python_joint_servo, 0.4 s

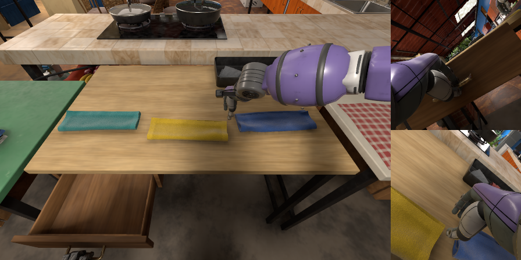R joints 120 30 -119 84 -123 45 -107, 637 -122 874, -1 0 -100, 100 4 -1, 32, tips 15 23 125, 21 71 125, 4 70 125, -12 71 122. L joints 38 58 -119 94 -81 -104 147, 213 304 704, 73 0 -68, -68 0 -73, 0, tips 16 -45 123, 22 -54 125, 4 -51 125, -12 -55 122. Torso joints 427. Base. Head 0 49. Camera 168 1 1306, 66 0 -75, 0 -100 0
right.servo_j([2.094, 0.527, -2.071, 1.467, -2.149, 0.784, -1.867])
right.gripper.move(0.032)
right.move_thumb(0.015, 0.023, 0.125)
right.move_index(0.021, 0.071, 0.125)
right.move_middle(0.004, 0.070, 0.125)
right.move_ring(-0.012, 0.071, 0.122)
left.servo_j([0.670, 1.016, -2.080, 1.643, -1.419, -1.817, 2.571])
left.gripper.move(0.000)
left.move_thumb(0.016, -0.045, 0.123)
left.move_index(0.022, -0.054, 0.125)
left.move_middle(0.004, -0.051, 0.125)
left.move_ring(-0.012, -0.055, 0.122)
torso.move(0.427)
base.move(0.000, 0.000, 0.000)
head.move(0.001, 0.850)

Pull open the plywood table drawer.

right.servo_j([2.096, 0.531, -2.071, 1.474, -2.153, 0.786, -1.862])
right.gripper.move(0.033)
right.move_thumb(0.015, 0.023, 0.124)
left.servo_j([0.634, 1.013, -2.088, 1.646, -1.437, -1.855, 2.564])
left.move_thumb(0.021, -0.080, 0.101)
left.move_index(0.019, -0.032, 0.114)
left.move_middle(0.005, -0.042, 0.119)
left.move_ring(-0.011, -0.048, 0.119)
head.move(0.002, 0.849)
